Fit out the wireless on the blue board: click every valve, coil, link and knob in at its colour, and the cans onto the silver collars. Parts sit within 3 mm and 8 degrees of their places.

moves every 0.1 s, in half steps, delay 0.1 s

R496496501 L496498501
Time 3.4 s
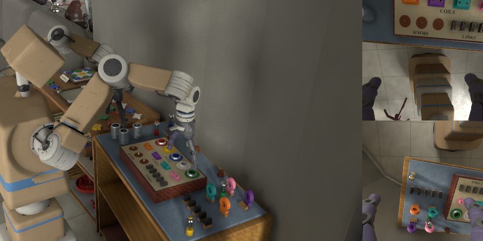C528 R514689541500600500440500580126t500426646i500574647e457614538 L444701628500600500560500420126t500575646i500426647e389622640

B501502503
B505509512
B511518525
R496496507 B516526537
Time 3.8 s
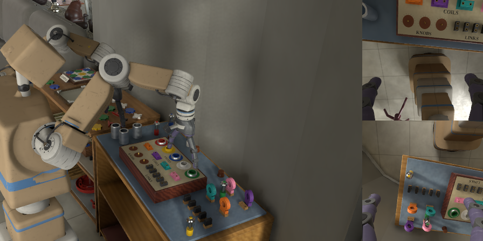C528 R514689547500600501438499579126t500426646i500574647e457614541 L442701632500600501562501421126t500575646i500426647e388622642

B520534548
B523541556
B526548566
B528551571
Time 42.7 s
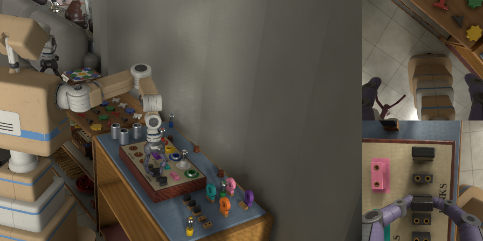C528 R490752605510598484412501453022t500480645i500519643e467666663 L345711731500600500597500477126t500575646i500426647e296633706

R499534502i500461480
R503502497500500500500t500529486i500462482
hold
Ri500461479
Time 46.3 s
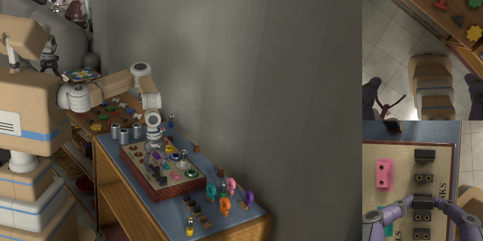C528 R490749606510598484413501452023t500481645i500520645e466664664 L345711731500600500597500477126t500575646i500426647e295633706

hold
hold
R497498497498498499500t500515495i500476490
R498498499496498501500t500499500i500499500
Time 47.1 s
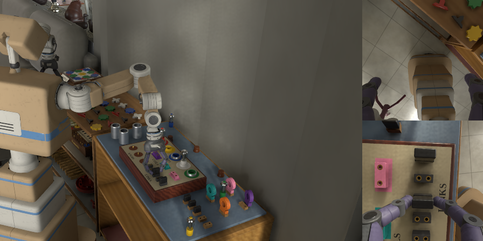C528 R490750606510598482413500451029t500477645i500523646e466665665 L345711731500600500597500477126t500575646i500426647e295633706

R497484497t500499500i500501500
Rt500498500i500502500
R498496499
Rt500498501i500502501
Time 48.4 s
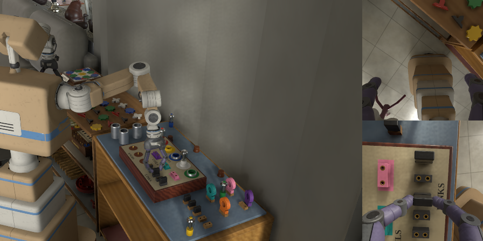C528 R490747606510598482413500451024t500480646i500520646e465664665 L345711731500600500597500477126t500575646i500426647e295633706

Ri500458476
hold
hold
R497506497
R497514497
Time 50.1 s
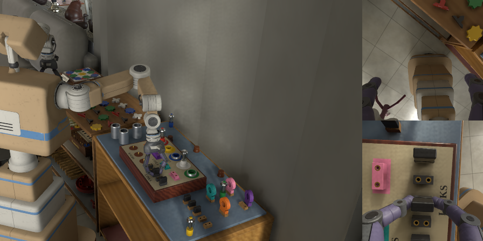C528 R490752605511598481413501451023t500480645i500519645e466667665 L345711731500600500597500477126t500575646i500426647e296633706

R496508499
R496496499
R498494499
R496492499
hold
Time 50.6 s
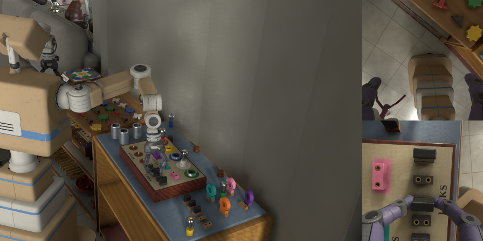C528 R490751605510598482413500451023t500480645i500519645e466666665 L345711730500600500597500477126t500575646i500426647e295633706

hold
hold
hold
Rt500516494i500477491
Rt500499500i500499500
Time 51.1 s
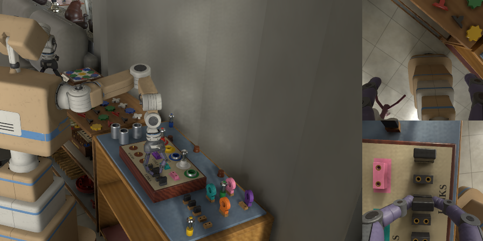C528 R490751605510598482413500451023t500480645i500520645e466666665 L345711731500600500597500477126t500575646i500426647e295633706

Rt500498500i500502500
Rt500496500i500503500
hold
hold
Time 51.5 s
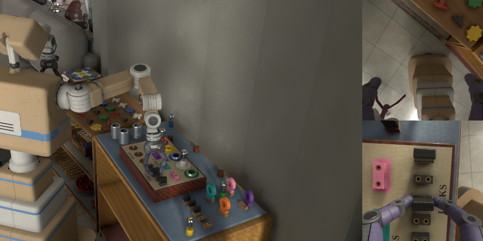C528 R490751605510598482413500451029t500477645i500522646e466666665 L345711731500600500597500477126t500575646i500426647e295633706

Ri500502500
Rt500499500i500503500
hold
Rt500498501
R498494499
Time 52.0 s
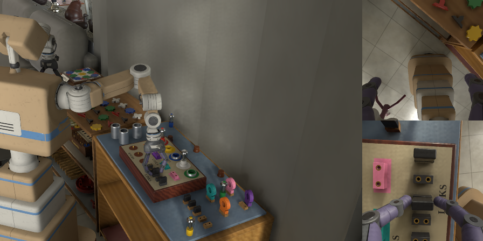C528 R490751605510598482413500451034t500474645i500525646e466666665 L345711731500600500597500477126t500575646i500426647e295633706

R498488499
R499470497
R497446497
R496448499
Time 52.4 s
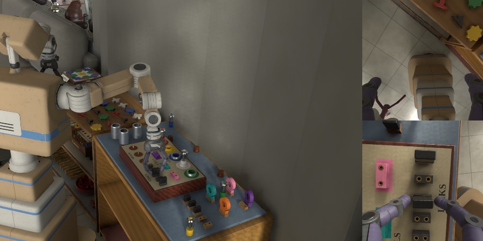C528 R490748605510598482413500451036t500473646i500526646e465664665 L345711731500600500597500477126t500575646i500426647e295633706

R496472499
hold
hold
R499498497
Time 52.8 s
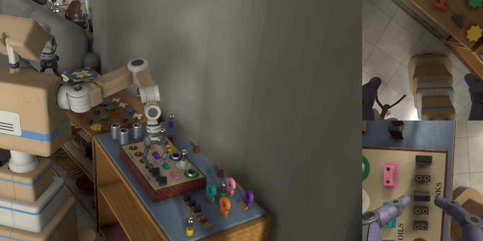C528 R490741606510598482413500451036t500473646i500526646e464660666 L345711731500600500597500477126t500575646i500426647e295633706

hold
Rt500505500i500496501
hold
Rt500505500i500496500
Rt500505500i500494500
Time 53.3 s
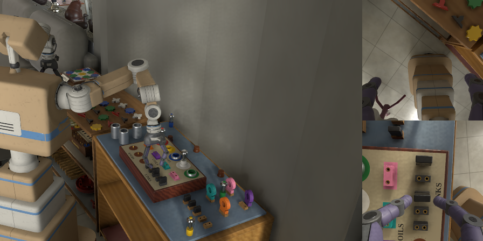C528 R490741605510598482413500451029t500477646i500523647e464660665 L345711731500600500597500477126t500575646i500426647e295633706

Rt500505500i500494500
Rt500505500i500495500
Rt500505500i500494500
Rt500505500i500494500
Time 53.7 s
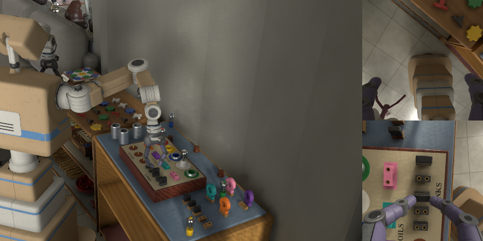C528 R490741605510598482413500451017t500483646i500517647e464660665 L345711731500600500597500477126t500575646i500426647e295633706

Rt500505500i500494500
Rt500505500i500494500
Rt500505500i500494500
Rt500505500i500494500
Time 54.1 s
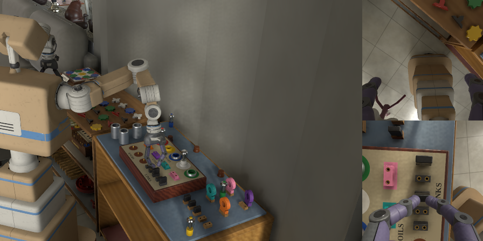C528 R490741605510598482413500451006t500489646i500511647e464660665 L345711731500600500597500477126t500575646i500426647e295633706

Rt500505500i500495500
Rt500508497i500488495
Rt500518490i500473484
Rt500513494i500481490
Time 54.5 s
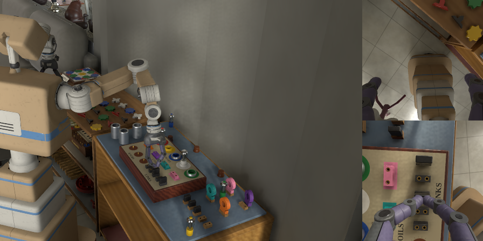C528 R490741605510598482413500451000t500494646i500506647e464660665 L345711731500600500597500477126t500575646i500426647e295633706

Rt500505498i500491496
Rt500502499i500495498
hold
R498500499t500502498i500495498
R498506499
R499514497i500496498
R499518497
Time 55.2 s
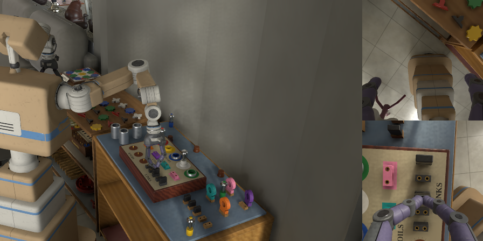C528 R490743606510598482413500451000t500493646i500506647e464661666 L345711731500600500597500477126t500575646i500426647e295633706

R498520499
R499530497t500513493i500481490
R499532496502500501500t500524487i500468479
R499530497t500529483i500461471
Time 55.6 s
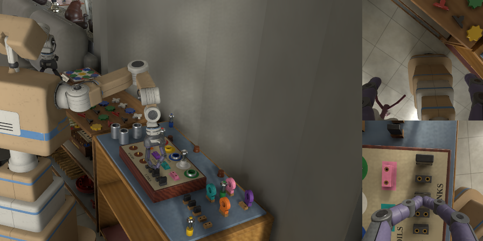C528 R490744606512598482413501451000t500494643i500505644e465662665 L344711731500600500597500477126t500575646i500426647e296633706

hold
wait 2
R495512496i500461472
R495498496
R495486496i500461472
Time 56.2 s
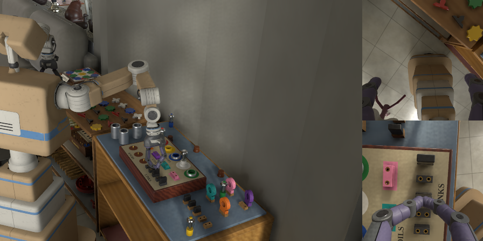C528 R490744606512598482413502451000t500495644i500504644e465662665 L345711731500600500597500477126t500575646i500426647e296633706

R494480498t500528483
R494480500i500460470
R496490499
hold
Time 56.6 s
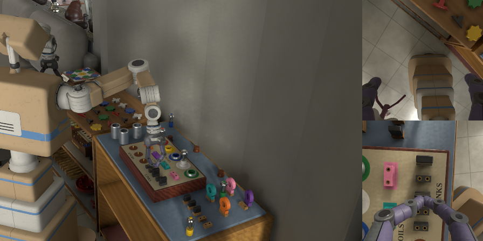C528 R490741605511598482413501451000t500496644i500505646e464660665 L345711731500600500597500477126t500575646i500426647e295633706

hold
hold
hold
Rt500517489i500471480e496488501
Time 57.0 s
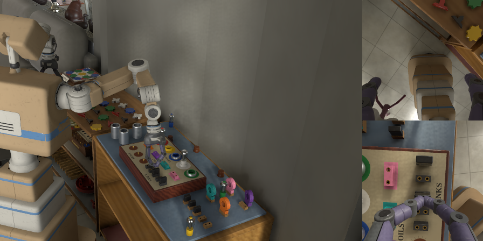C528 R490741605510598482413500451000t500496645i500505646e464660665 L345711731500600500597500477126t500575646i500426647e295633706

Rt500495498i500497495
Rt500477501i500521501
Rt500476501i500525502
hold
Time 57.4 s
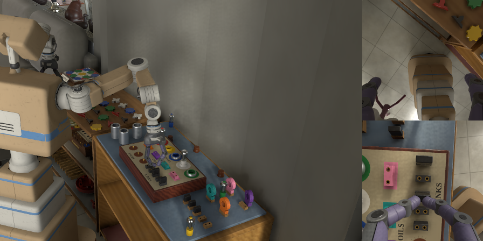C528 R490741605510598482413500451014t500482645i500513645e464658665 L345711731500600500597500477126t500575646i500426647e295633706

Rt500493501i500511501
R498500499t500502500i500496500
R498516499i500496500
R499530497t500504500i500495500
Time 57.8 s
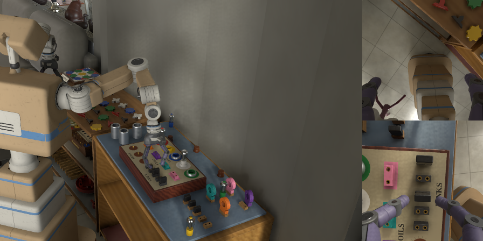C528 R490742606510598482413500451037t500472646i500526647e464659665 L345711731500600500597500477126t500575646i500426647e295633706

R497526497t500503500i500495500
R497516497t500503500i500495500
Rt500504501i500495500
R498498499500500500500t500504501i500500499
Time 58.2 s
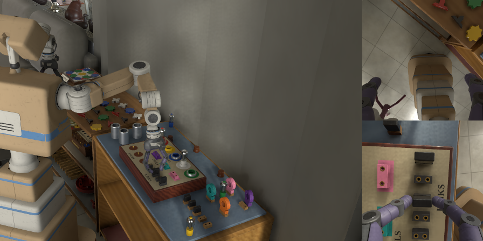C528 R490748605510598482413500451028t500476646i500521647e465662665 L345711731500600500597500477126t500575646i500426647e295633706

Rt500499500i500498499
R498498499t500511496i500481493
Rt500522490i500465483
Rt500529485i500456474
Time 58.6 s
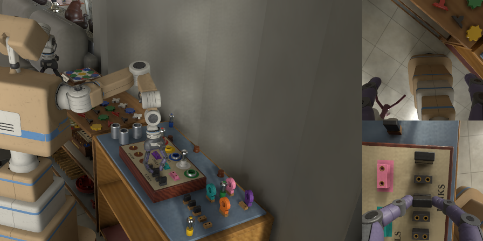C528 R490748605510598482413500451025t500478646i500520646e465662665 L345711731500600500597500477126t500575646i500426647e295633706

hold
R498498499t500529486
R498498499t500528486
R498496499
R498494499
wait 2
R498496499t500515494i500476490
Rt500501500i500499500
R498494499t500498500i500502500
R498488499t500496500i500504500
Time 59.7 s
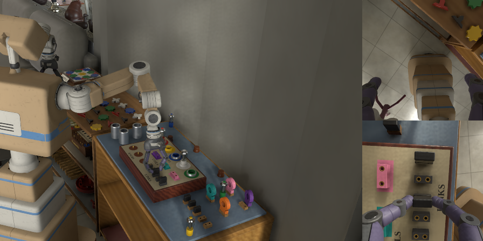C528 R490748605510598482413500451026t500478645i500521647e465663665 L345711731500600500597500477126t500575646i500426647e295633706

R502468494498500499500t500490500i500510500
R511450487496500499500t500490500i500511499
R533454464495500496500t500494501i500508500
R559470441493500496500i500503500
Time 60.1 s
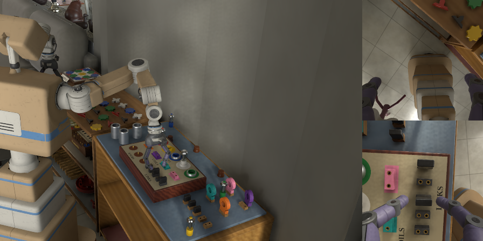C528 R492741604511597480413500451045t500468645i500530646e464660665 L345711731500600500597500477126t500575646i500426647e295633706

R574492429493500496500
R577508426493500496500
R574516429492500493500
R573520431492500493500
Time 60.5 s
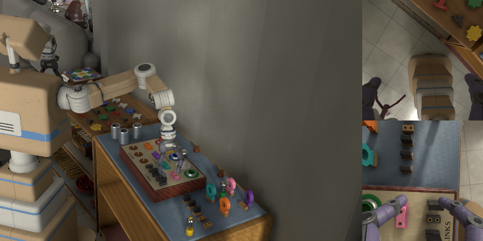C528 R508740588513596475413499451047t500468646i500532647e473660652 L345711730500600500597500477126t500575646i500426647e295633706

R574524429492500493500
R571530431494500494500
R568536434492500493500
R562542440492500493500
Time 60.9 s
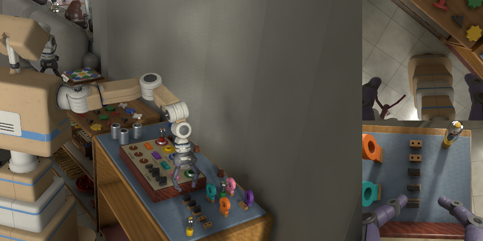C528 R524747573515594470413499451047t500468646i500532647e480666637 L345711731500600500597500477126t500575646i500426647e295633706

R545544460494500494500
R526540477
R510524489497500495500
hold
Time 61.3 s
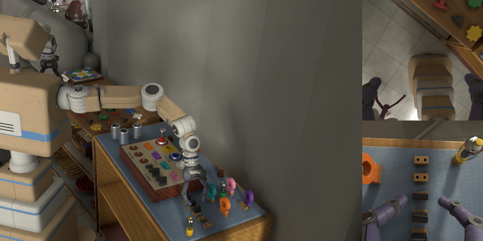C528 R533757565518592466412499452047t500468646i500532647e482672624 L345711731500600500597500477126t500575646i500426647e295633706

hold
hold
R501512496t500506500i500495500
R504526495500498500500
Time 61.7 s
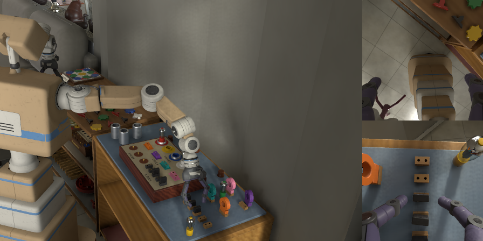C528 R533757565519592465412500452047t500468646i500532647e482672625 L345711731500600500597500477126t500575646i500426647e295633706

R501526498t500506500i500495500
R498518499t500506500i500495500
R498508499t500506500i500495500
Rt500506500i500495500
